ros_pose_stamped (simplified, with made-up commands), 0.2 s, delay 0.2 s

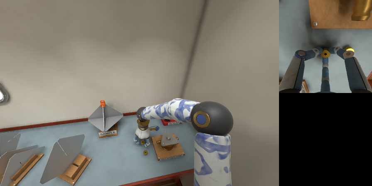R 442 211 22, 0 0 -100, -98 18 0, 20, tips 0 -18 146, 15 10 146, -16 9 146. Base. Camera 29 165 669, 83 13 -54, 16 -99 0
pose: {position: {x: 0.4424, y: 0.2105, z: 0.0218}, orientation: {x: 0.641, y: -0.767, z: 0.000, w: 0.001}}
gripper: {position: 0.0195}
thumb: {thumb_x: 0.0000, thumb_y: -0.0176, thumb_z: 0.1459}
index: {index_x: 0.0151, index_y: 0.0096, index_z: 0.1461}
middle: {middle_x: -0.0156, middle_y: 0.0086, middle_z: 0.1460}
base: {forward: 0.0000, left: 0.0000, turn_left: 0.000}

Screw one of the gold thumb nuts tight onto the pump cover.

pose: {position: {x: 0.4427, y: 0.2103, z: 0.0488}, orientation: {x: 0.641, y: -0.767, z: 0.000, w: 0.000}}
gripper: {position: 0.0051}
thumb: {thumb_x: 0.0000, thumb_y: -0.0024, thumb_z: 0.1384}
index: {index_x: -0.0037, index_y: -0.0019, index_z: 0.1351}
middle: {middle_x: 0.0046, middle_y: -0.0020, middle_z: 0.1347}
base: {forward: -0.0001, left: 0.0000, turn_left: 0.000}
